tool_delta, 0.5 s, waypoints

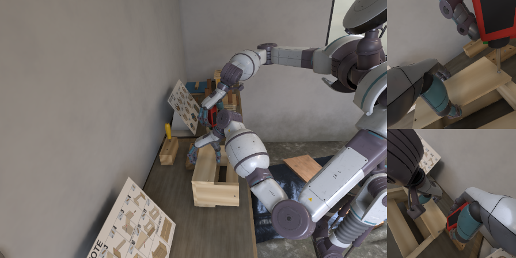R 40 589 1088, 0 100 -1, -95 0 -30, 35, tips 6 28 151, 30 78 153, 7 89 155. L -4 717 961, 2 100 -1, 99 -2 -16, 88, tips 22 -5 154, 29 -113 155, 6 -114 154. Base. Camera 1704, -5 49 87, 100 9 0

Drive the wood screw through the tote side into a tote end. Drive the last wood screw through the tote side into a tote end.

R499499501501500502485t518541487i500477491m499482494 L500500505498500500485t502456495i499529499m500515499 B500500500
